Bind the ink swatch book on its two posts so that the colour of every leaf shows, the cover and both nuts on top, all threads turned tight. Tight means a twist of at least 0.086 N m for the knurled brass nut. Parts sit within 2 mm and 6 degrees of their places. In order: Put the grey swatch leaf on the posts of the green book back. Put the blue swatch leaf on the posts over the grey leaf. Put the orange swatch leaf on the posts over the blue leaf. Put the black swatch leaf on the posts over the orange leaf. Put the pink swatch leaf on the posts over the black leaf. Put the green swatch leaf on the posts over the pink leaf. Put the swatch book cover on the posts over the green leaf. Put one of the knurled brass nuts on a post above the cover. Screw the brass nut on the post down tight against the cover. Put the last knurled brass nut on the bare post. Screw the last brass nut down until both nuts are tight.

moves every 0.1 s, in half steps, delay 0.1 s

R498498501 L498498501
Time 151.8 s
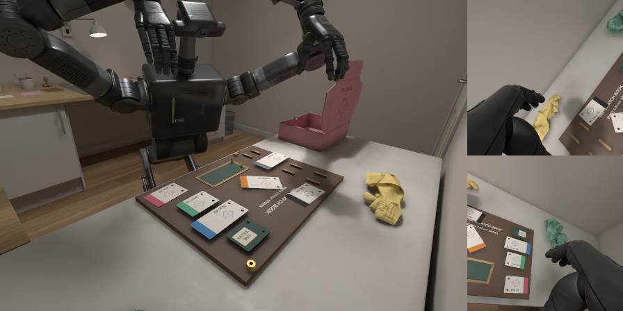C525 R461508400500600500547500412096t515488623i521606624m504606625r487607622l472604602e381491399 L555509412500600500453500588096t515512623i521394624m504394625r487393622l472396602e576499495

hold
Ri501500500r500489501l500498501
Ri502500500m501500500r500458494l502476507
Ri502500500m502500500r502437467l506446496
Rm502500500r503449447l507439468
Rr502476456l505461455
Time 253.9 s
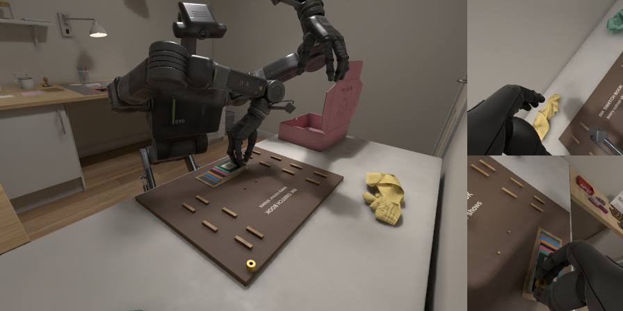C525 R512574415500600501429501430011t515533625i524559626m505560626r490543556l478542551e459509403 L556509412500600500453499588096t515512623i521394624m504394625r487393622l472396602e576498495

R494498502500384500500t500495499i500505499r500498504l500499504e445504454
R497498500499384498500t500497500m501502500r500496505l501498506e435492458
R500500500500384500500i500501500m501499500r500498506
R498494501500382500500t500501500r500500504l500500502
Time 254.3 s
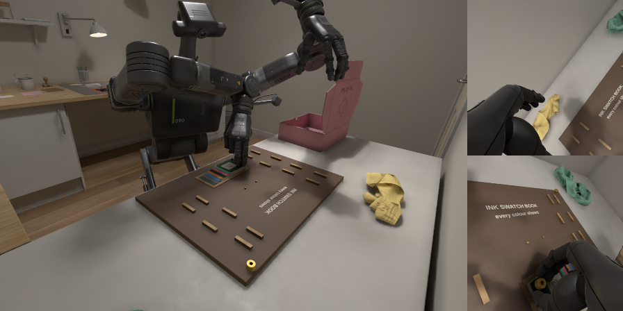C525 R512574415500600501506501400021t515529625i524564625m506565625r490540560l478540555e446507394 L555509412500600500453500588096t515512623i521394624m504394625r487393622l472396602e576499495

R497496503500382500500r500501503l500500502
R496498501500384500500r500500502
R497500500502388499500r500500502
R497500500502394499500r500500502l500500501e415540468
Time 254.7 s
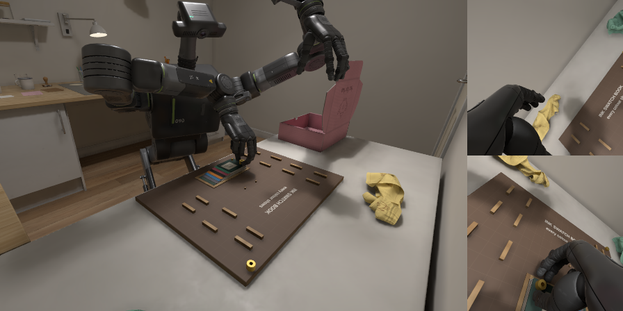C525 R511574415498600500580501440019t515530624i524564625m506564625r490540564l478540558e426514383 L555509412500600500453500588096t515512623i521394624m504394625r487393622l472396602e576499495

R496498498502404499500l500500501
R499498498502412499500
R499500498502416499500l501500501
R500498497500418500500
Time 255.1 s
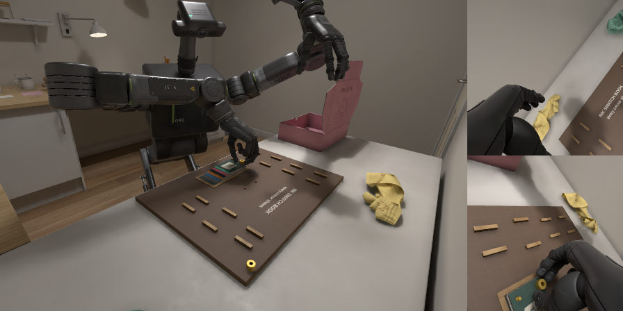C525 R511574415499600499600501505019t515530624i524564625m506564625r490541566l478539559e416522380 L555509413500600500453500588096t515512623i521394624m504394625r487393622l472396602e576499495

R499498498500416500500e513562491
R498498501500412500500
R498500501500406500500
R500498500500400500500
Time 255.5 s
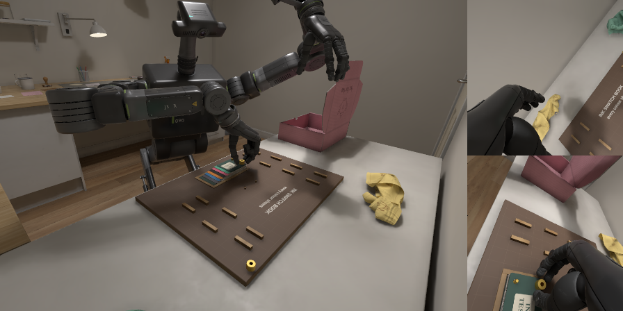C525 R511574415499600499578501562019t515530624i524564625m506564625r490541566l479540559e422534379 L555509412500600500453500588096t515512623i521394624m504394625r487393622l472396602e576499495

R498498501500392500500e584528518
R498498501500384500500
R498498501499380498500e605502540
R498498501500380500500e603482547
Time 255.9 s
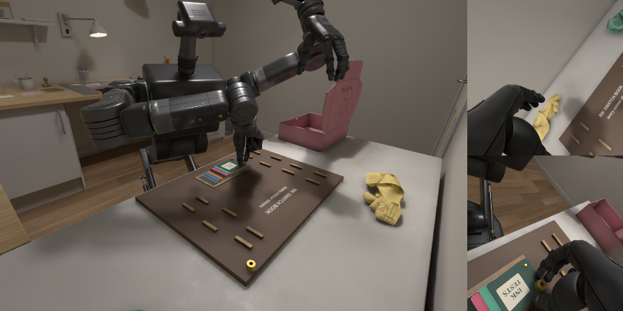C525 R512574415500600500510500600019t515530624i524564625m506564625r490541566l479540559e440538384 L555509412500600500453500588096t515512623i521394624m504394625r487393622l472396602e576498495

R497498503498380501500e595442553
R498500501497382500500e582432556
R499496498497404500500e563450549
R497498500498430501500e540466537
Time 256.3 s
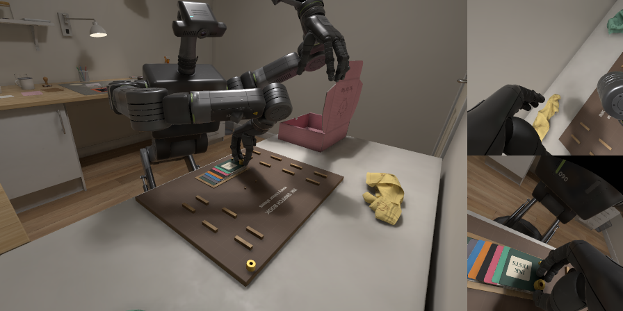C525 R512574415501600500431500572019t515530624i524564625m506564625r490541566l479540559e457527395 L556509413500600500453500588096t515512623i521394624m504394625r487393622l472396602e576498495

R496498498498460501500e522474523
R496496498499484498500
R497498500
hold
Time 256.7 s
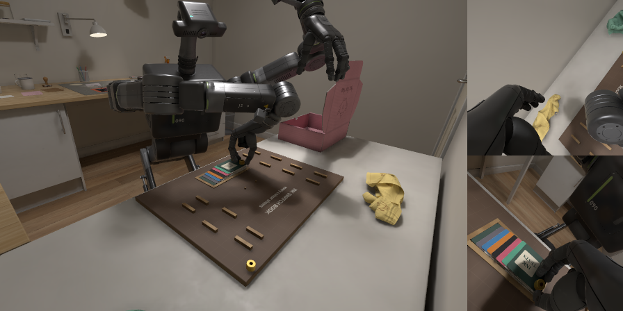C525 R511574415501600500415500553019t515530624i524564625m506564625r490541566l479540559e459524397 L555509412500600500453500588096t515512623i521394624m504394625r487393622l472396602e576498495

Rt500502500i499498500m500497500
R498498501t500505500i499495500m500495500
R499498498498502501500i500495500m500495500
R499498498500504503500t500505500i500495500m500495500
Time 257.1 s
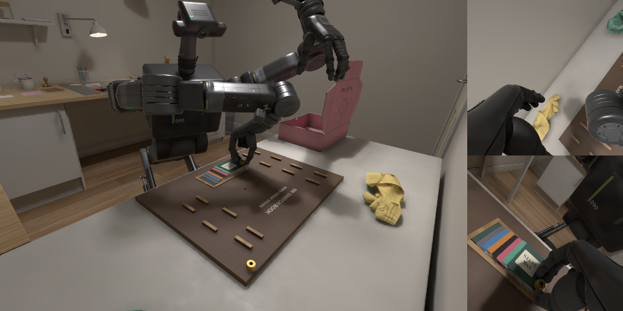C525 R512574415501600500416501554013t515533624i523561625m506560625r490541566l479540559e459524397 L555509412500600500453500588096t515512623i521394624m504394625r487393622l472396602e576498495

R497498500500506500500t500504500i500495500m500499500
R497498500500512500500t501503499i499498499m500498499
R497498500500520500500t501509497i499496498m499495497r500500498l500500498e493498495
R497500500500540500500t502513495i499495497m499492496r500500497
